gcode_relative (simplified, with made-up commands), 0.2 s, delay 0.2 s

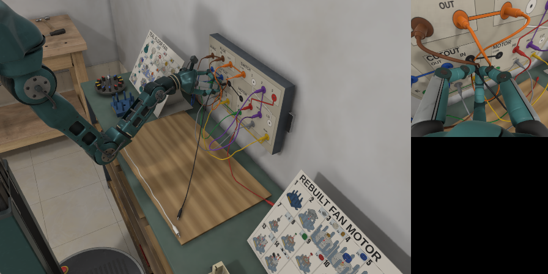R 679 71 1140, 89 -35 -28, -45 -71 -55, 5, tips 0 -19 152, 6 3 154, -5 3 153. Base. Camera 121 -834 1766, 38 67 -63, 88 -48 2

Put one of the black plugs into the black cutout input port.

G91 G1 X3.4 Y0.1 Z0.6 A0.0 B0.0 C0.0 S6.8
